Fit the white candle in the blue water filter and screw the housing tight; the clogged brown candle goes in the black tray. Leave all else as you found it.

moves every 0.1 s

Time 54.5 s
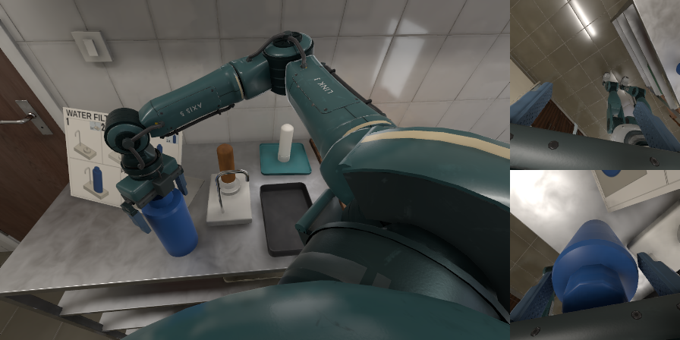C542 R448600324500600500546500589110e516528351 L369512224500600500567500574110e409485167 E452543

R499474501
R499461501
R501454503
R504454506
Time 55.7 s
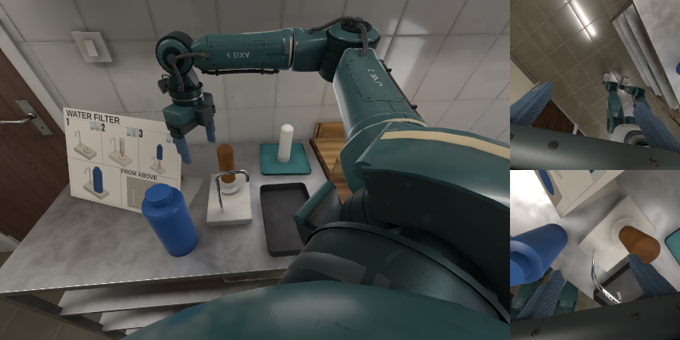C542 R468579356500600499545501589088e541524353 L369512224500600500567500574110e409485167 E452543

R526511542501501500500e522509499
R523510538501502500500e517507499
R517507528500501500500e512505499
R511504517500499500500
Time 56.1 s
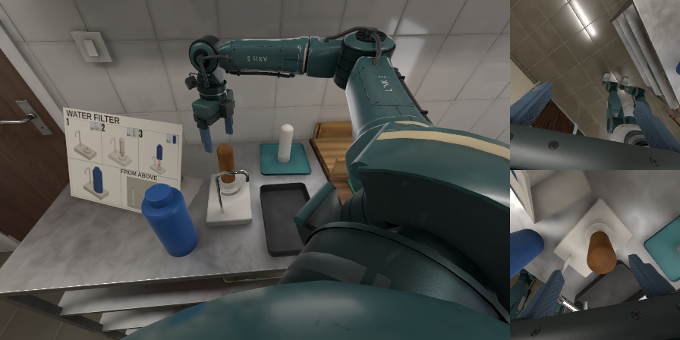C542 R477583370500600499546501589088e549527352 L369512224500600500567500574110e409485167 E452543

R505502508
R501500503
hold
hold
R500505499500500500495
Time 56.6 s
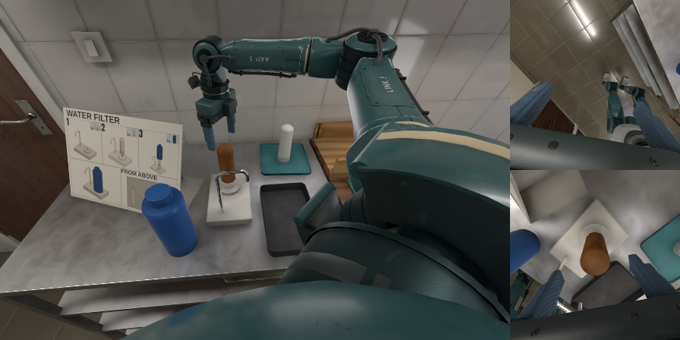C542 R477583372500600499546501589088e550528352 L369512224500600500567500574110e409485167 E452543

R501513498500500500483
R502524498
R502532499500500500486
R502536499
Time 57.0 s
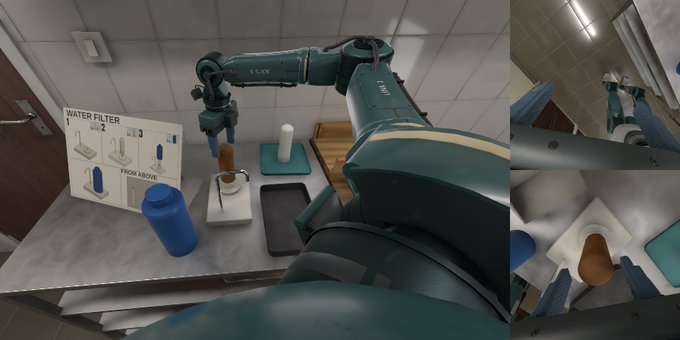C542 R478593371500600499546501589063e550531353 L369512224500600500567500574110e409485167 E452543

R501535500
R500526500
R500516500
R500507500
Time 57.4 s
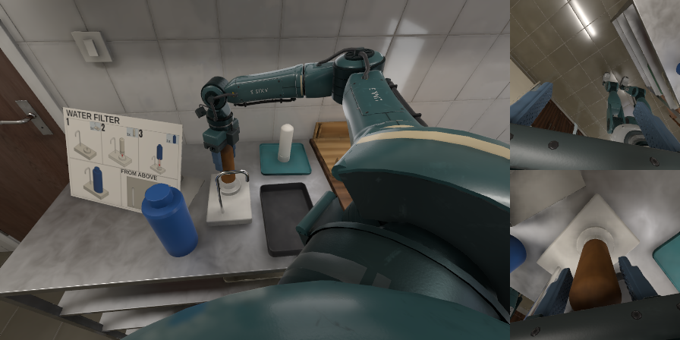C542 R478604371500600499546501589063e549535353 L369512224500600500567500574110e409485167 E452543

hold
R500500500
R500500500500500500460
R500500500500500500460
R500500500500500500460
